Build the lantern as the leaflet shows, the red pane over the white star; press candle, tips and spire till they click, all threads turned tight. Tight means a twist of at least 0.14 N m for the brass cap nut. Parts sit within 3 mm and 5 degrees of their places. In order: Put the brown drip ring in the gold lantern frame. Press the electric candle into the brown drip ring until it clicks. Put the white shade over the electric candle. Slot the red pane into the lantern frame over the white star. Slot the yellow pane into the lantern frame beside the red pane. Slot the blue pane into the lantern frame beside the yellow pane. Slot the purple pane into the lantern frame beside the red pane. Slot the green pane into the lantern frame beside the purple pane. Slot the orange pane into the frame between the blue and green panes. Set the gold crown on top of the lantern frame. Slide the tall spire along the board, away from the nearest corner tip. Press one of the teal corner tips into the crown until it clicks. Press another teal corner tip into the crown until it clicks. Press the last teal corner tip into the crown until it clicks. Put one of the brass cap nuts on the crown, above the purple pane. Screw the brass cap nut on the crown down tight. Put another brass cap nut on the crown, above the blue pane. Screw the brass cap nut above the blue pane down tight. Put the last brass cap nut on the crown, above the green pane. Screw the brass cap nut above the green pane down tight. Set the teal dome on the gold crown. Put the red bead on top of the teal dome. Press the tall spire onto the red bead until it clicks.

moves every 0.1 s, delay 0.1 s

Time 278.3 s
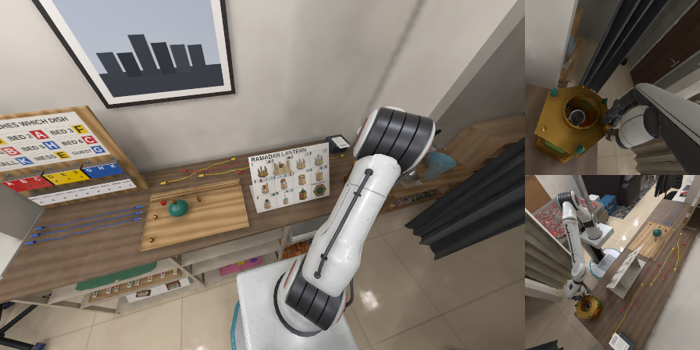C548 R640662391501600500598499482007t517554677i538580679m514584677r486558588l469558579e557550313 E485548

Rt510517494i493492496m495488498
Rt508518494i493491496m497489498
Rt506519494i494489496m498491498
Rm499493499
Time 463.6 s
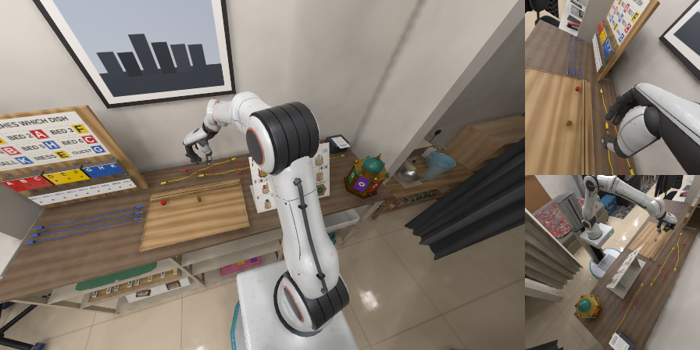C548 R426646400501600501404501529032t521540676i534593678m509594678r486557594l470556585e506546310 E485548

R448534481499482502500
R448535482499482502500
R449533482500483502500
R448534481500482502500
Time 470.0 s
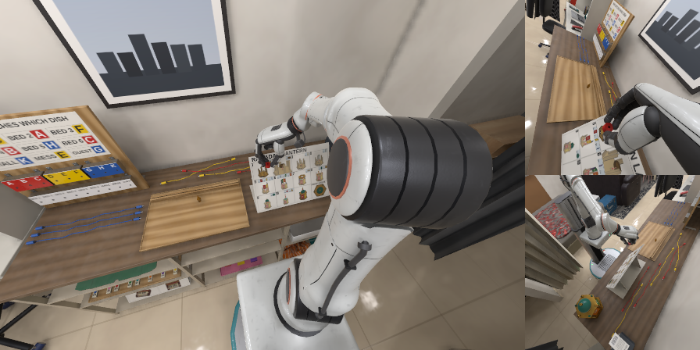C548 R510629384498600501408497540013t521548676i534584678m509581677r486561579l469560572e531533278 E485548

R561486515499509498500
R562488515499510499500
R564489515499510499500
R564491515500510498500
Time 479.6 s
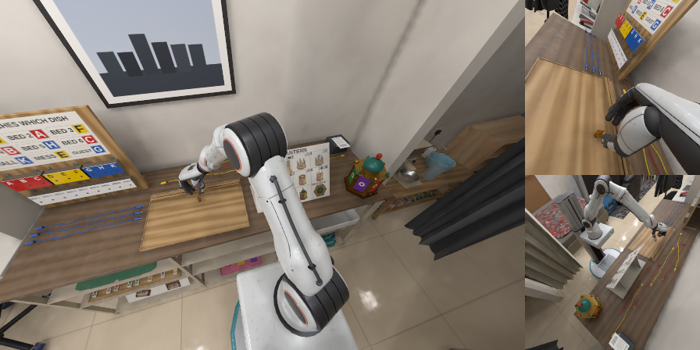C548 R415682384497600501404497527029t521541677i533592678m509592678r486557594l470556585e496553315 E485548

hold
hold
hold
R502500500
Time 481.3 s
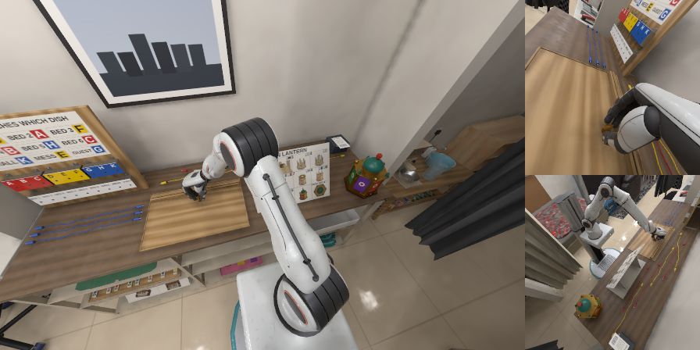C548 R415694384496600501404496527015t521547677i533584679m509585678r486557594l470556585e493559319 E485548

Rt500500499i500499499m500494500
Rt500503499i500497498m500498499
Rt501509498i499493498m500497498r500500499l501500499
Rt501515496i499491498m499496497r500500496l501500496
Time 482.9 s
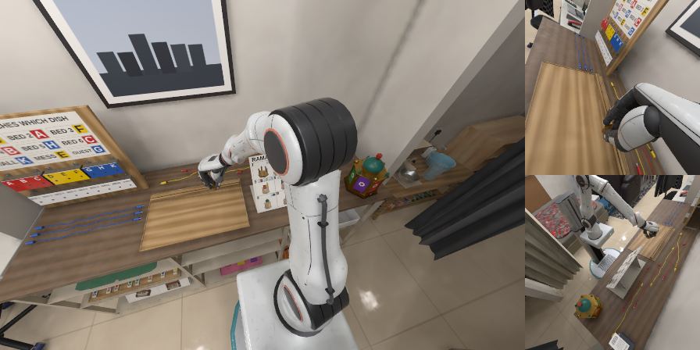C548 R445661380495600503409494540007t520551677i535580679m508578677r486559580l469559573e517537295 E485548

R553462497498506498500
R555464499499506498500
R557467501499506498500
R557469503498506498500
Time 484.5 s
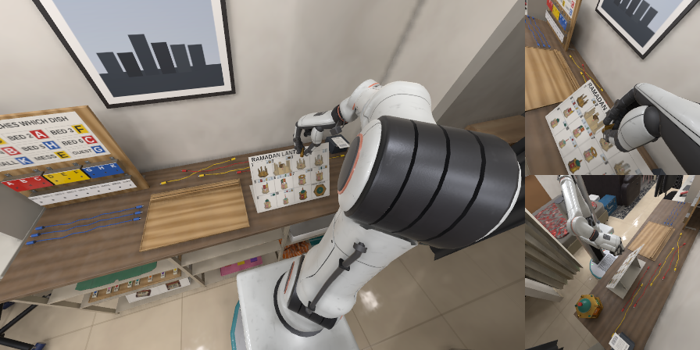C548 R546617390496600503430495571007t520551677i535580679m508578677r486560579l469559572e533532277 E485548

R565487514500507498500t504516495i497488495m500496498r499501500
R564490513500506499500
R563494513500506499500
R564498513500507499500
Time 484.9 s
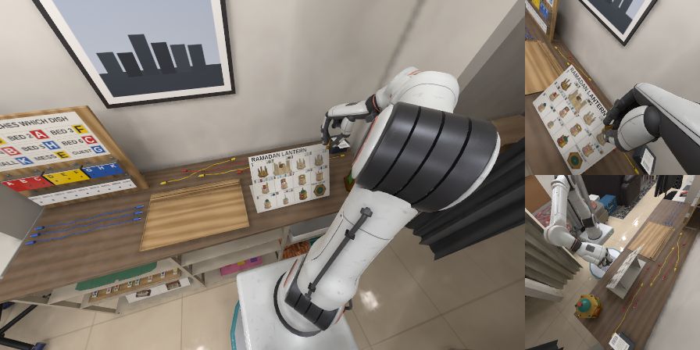C548 R574612396497600503437495578007t521551677i535580679m509578677r486561580l469559572e543535287 E485548

R565503513500507499500
R563507513500506499500
R563511513500506498500
R561514512501507498500
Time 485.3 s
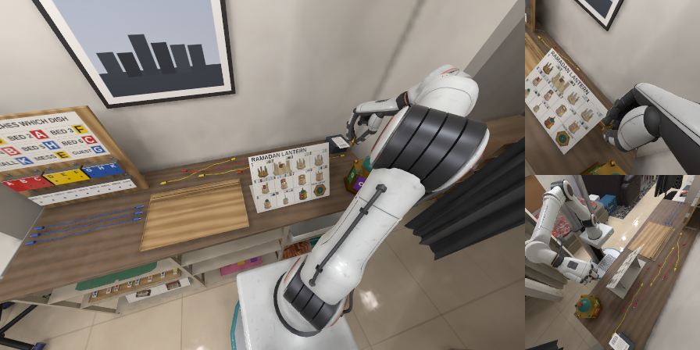C548 R602612401497600503445496583007t521551677i535580679m509578677r485561580l469559572e557542299 E485548

R562516512501507499500
R560517512501506499500
R557518512501506498500
R551519510501506498500
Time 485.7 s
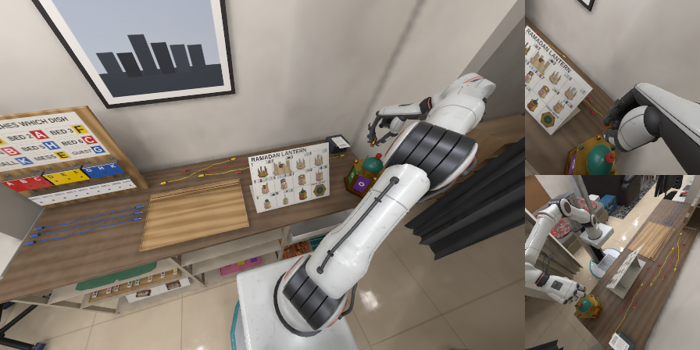C548 R628619406497600503453496588007t521551677i535580679m509578677r485561580l469559572e574556308 E485548

R534520506
R516520503501502499500
R505512502
R500504500
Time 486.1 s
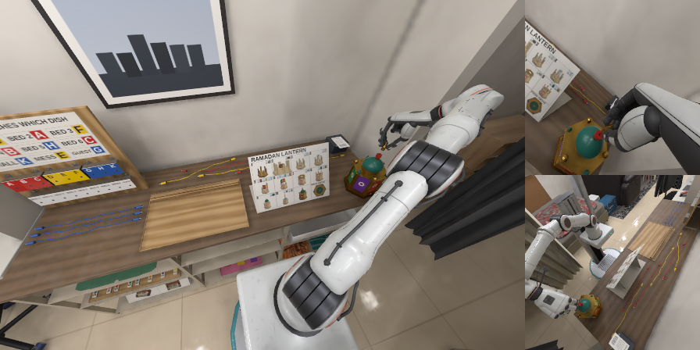C548 R644628409497600503458496591007t521551677i535580679m509578677r485561580l469559572e584569314 E485548

hold
hold
Rt504517495i497487496m500497499
hold
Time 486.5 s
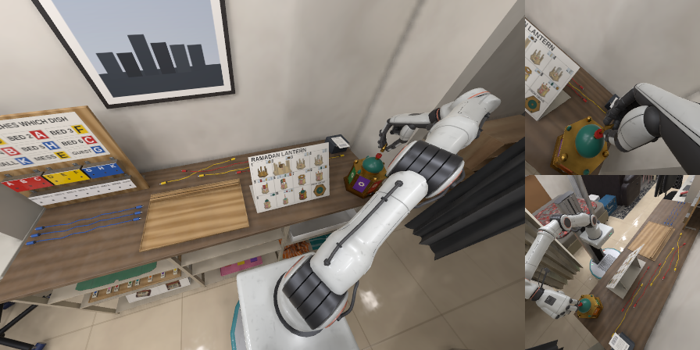C548 R644629410498600503458496591007t521551677i535580679m509578677r485561580l469559572e584569314 E485548

hold
R498499499
hold
hold
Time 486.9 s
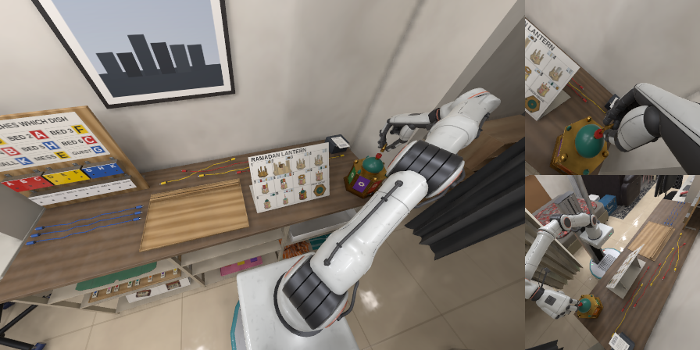C548 R644629410498600504458496591007t521551677i535580679m509578678r485561580l469559572e584569313 E485548

hold
R499500499501500500500
R499502499501500501500
R500504498502500502500
R501505498502500502500t505516495i496486495
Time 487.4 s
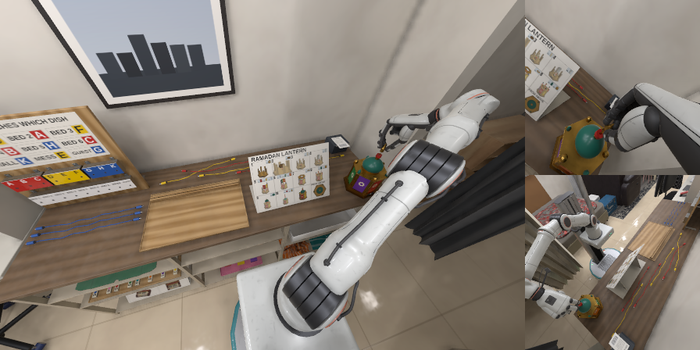C548 R644630410497600504458495591007t521551677i535580679m509578678r485561580l469559572e584569313 E485548

R500505498
R499504499501500500500
R499504499
R499504498
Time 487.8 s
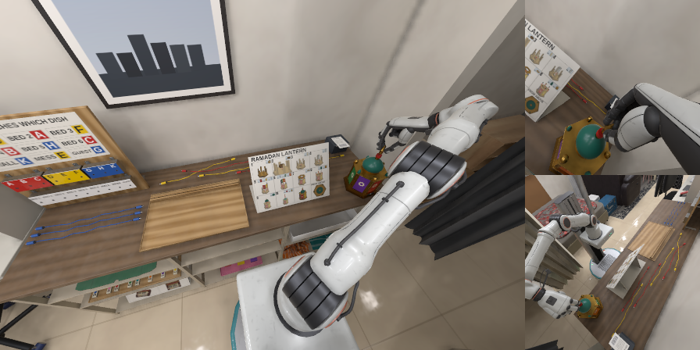C548 R644633410496600506458492591007t521551677i534580679m509578678r485561580l469559572e585569313 E485548

hold
hold
hold
hold
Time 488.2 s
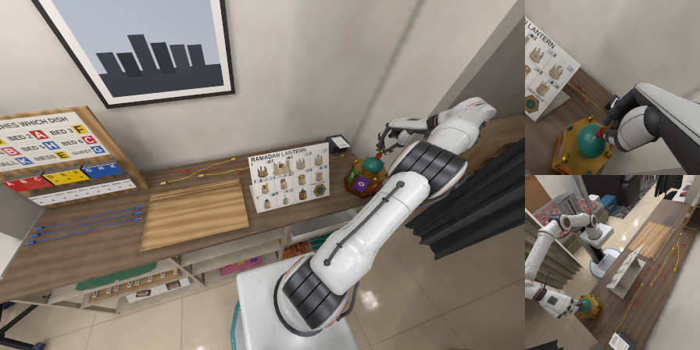C548 R644634409496600507458492591007t521551677i534580679m509578678r485561580l469559572e585568313 E485548

R499500499t502520493i497487495m500492496
R499502499t503531488i496482493m499487494l500500501
R499505499t504533487i495481492m499486493
R499506499t504530488i496483493m499488493l501500500
R499508499t504532487i495482492m499487493l501500499
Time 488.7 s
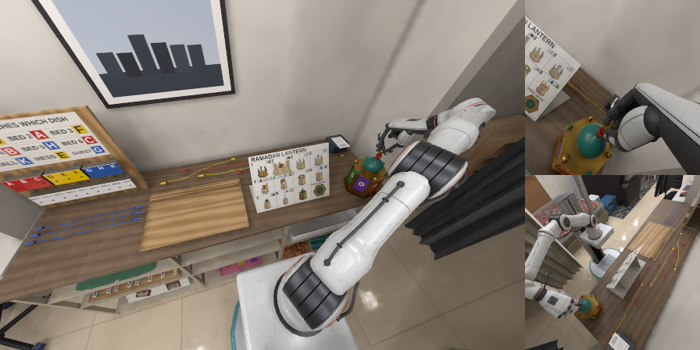C548 R644634410496600507458492591005t520552677i535579679m508577677r485561580l468559573e585568313 E485548

R499510500t505533486i495481492
R499510500
R499510500
R499511500
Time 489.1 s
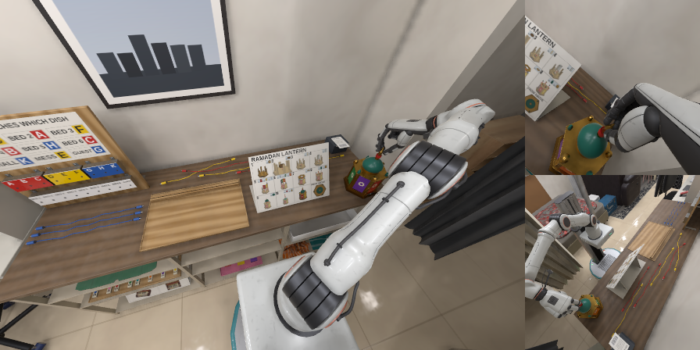C548 R644635410496600507458492591005t520552676i534580679m508577677r485561580l469559572e585569313 E485548

hold
hold
R500512500
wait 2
R499507500t503523492i497486495m500491496
R499502500t501507498i499496499m500497499
R499502500t500499500i500501500m500501500
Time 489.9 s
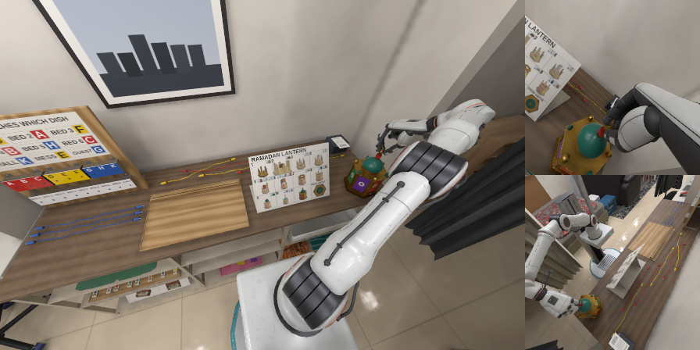C548 R644635409496600507458492591005t520552676i534580679m508577677r485561580l469559572e585568313 E485548

R499502500t500499500i500501500
Rt500499500i500502500m500502500
R499500499t500498500i499503500m500503500
R499490499t500494500i500509500m500508501r500499502l500499502
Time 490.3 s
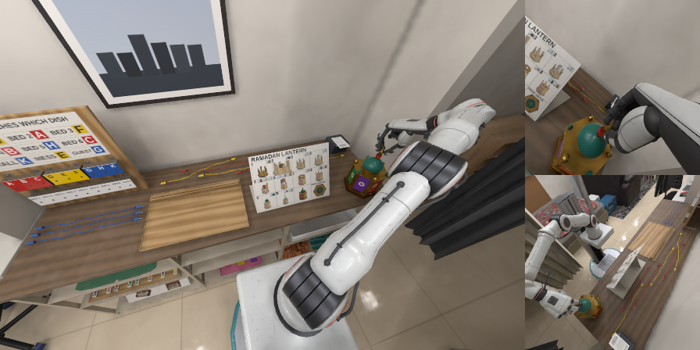C548 R644635409496600507458492591010t520549676i535582679m508579677r485561580l469559572e585569313 E485548

R498477500t501491500i500512500m501512501r501496505l501498505
R495464499500500500500t501495500i499507499r500497509l502496506
R489458498t501500500i499499499m501502500r500500506l501498507
R476466495t501497500i500502499m500504500r500500504
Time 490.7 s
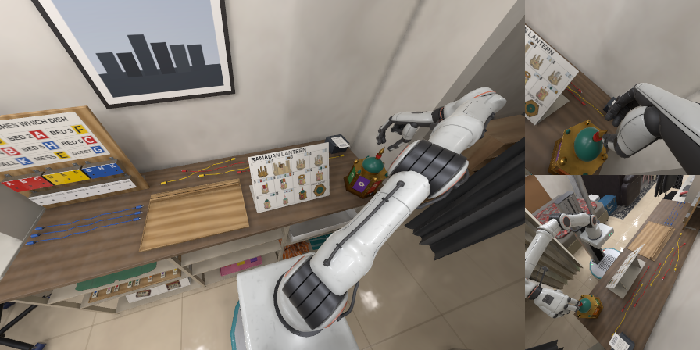C548 R643624409496600507458492591028t520542676i534592678m508591678r486557587l470556578e584568312 E485548

R462480493t501491500i500508500m500510500r500500503l500501504
R453489492t500485500i500514500m500515500r500500503l501500503
R451493491t500483500i500516500m500517500r500500503
R453496490t500483500i500517500m500517500r500500503l501499502
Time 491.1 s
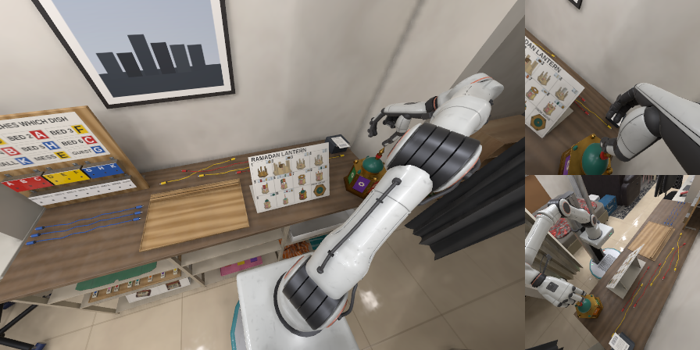C548 R626616407496600507458492591051t521530676i534603678m509603678r486558591l470556583e573554306 E485548

R456496491t500483500i500517500m500517500r500499502
R464496493t500484500i500516500m500515500
R474497495m500510500
R485498497
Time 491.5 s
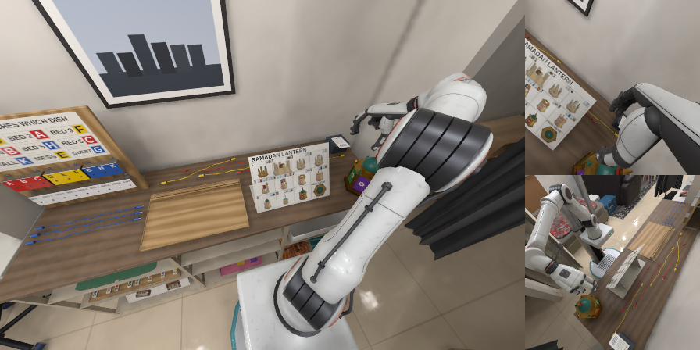C548 R610615404496600507458492591094t521509677i534625678m509624678r486557594l470555585e560543299 E485548

hold
hold
hold
hold
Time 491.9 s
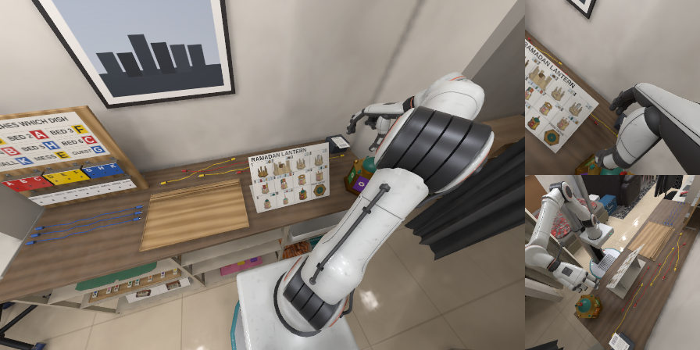C548 R607614403496600507458492591099t521506677i534627678m509627678r486557594l470555585e557542297 E485548

hold
hold
hold
hold
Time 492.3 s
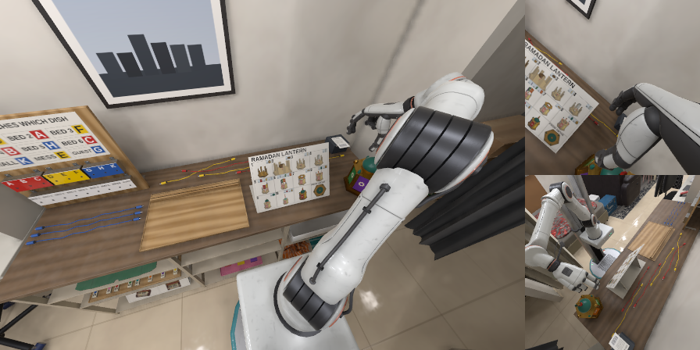C548 R607614403496600507458492591099t521506677i534627678m509627678r486557594l470555585e558542297 E485548

hold
hold
hold
hold
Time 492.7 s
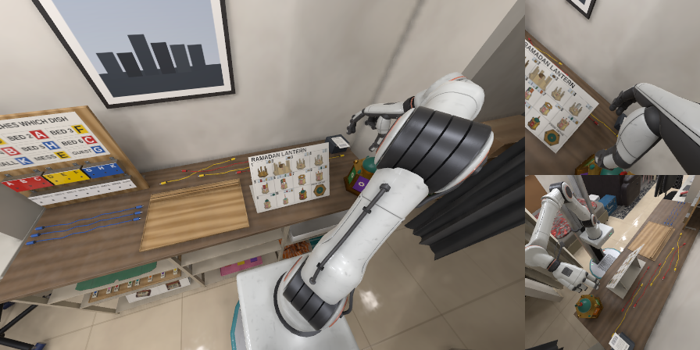C548 R607614403496600507458492591099t521506677i534627678m509627678r486557594l470555585e558542297 E485548

done
